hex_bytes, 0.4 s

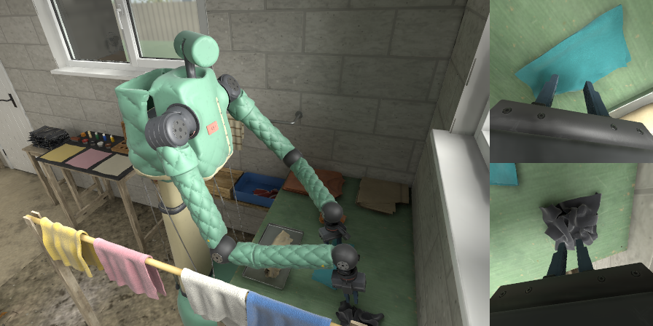R 338 1036 672, 21 97 -13, 90 -24 -37, 18. L 343 1075 955, 11 99 -4, -96 9 -26, 46. Base. Camera 1974, -3 53 85, 100 6 0

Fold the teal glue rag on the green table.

800800800800800800D659D398D8947DF7894B7951800800800
